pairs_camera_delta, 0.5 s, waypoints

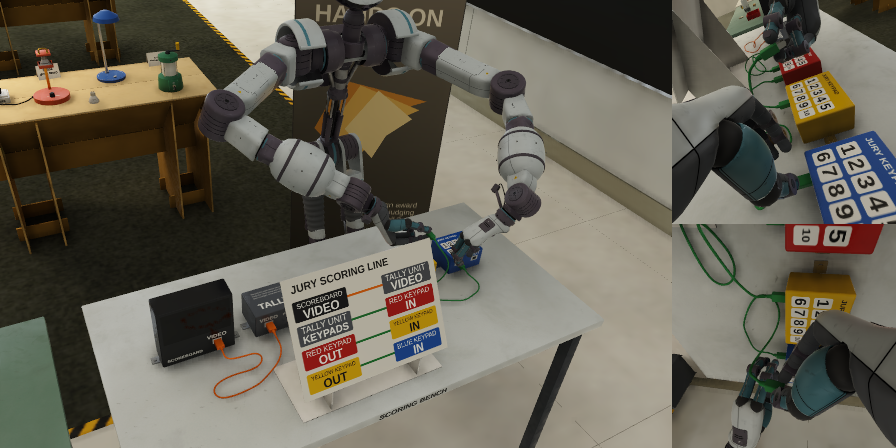R 267 27 1837, 100 6 0, -4 71 70, 0, tips 23 44 153, 24 73 155, 9 55 82. L 405 98 1918, -20 68 70, 82 -27 50, 31, tips 22 -32 153, 30 -84 154, 6 -83 154. Base. Camera 1268, 6 -81 -58

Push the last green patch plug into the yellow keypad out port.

R: position x=-2 y=+2 z=+0 rotation rx=+0.1 ry=+0.0 rz=+0.0 thumb thumb_x=+1 thumb_y=+5 thumb_z=-1 index index_x=+0 index_y=-5 index_z=-1 middle middle_x=+0 middle_y=+0 middle_z=+0 | L: position x=-100 y=-64 z=-143 rotation rx=+8.2 ry=+4.4 rz=-0.8 grip=+1 thumb thumb_x=+0 thumb_y=+1 thumb_z=+1 index index_x=+0 index_y=+0 index_z=+0 middle middle_x=+0 middle_y=+0 middle_z=+0 | base forward=+0 left=+0 turn_left=+0.0
